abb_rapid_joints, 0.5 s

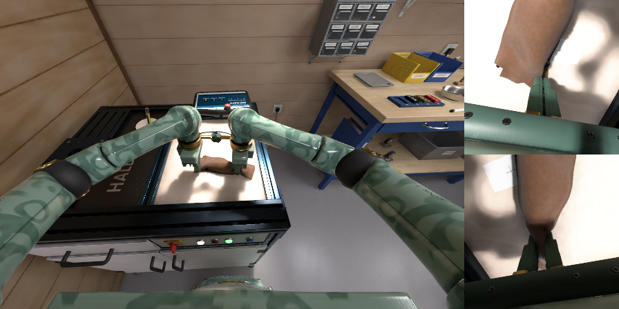R joints 71 13 -74 84 103 -115 17, 482 -18 920, 0 6 -100, 100 -3 0, 11. L joints 66 28 -67 95 107 -123 11, 484 129 925, 0 0 -100, -100 3 0, 1. Torso joints 354. Base. Head 0 49. Camera 138 0 1388, 66 0 -75, 0 -100 0
T_ROB_R: MoveAbsJ [70.5,12.7,-73.7,84.4,103.3,-115.1,16.6], vmax, fine, tool0;
T_ROB_R: g_MoveTo 10.9;
T_ROB_L: MoveAbsJ [66.3,27.5,-67.0,94.6,106.8,-123.3,10.8], vmax, fine, tool0;
T_ROB_L: g_MoveTo 0.8;
Set_torso [353.8];
Set_base [0.0,0.0,0.0];
Set_head [0.0,48.7];

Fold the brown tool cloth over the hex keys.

T_ROB_R: MoveAbsJ [70.4,12.7,-73.6,84.2,103.2,-115.0,16.3], vmax, fine, tool0;
T_ROB_R: g_MoveTo 8.3;
T_ROB_L: MoveAbsJ [64.6,27.3,-66.8,93.7,104.3,-121.8,9.1], vmax, fine, tool0;
T_ROB_L: g_MoveTo 5.4;
Set_base [0.2,-0.1,0.0];
Set_head [0.1,48.7];
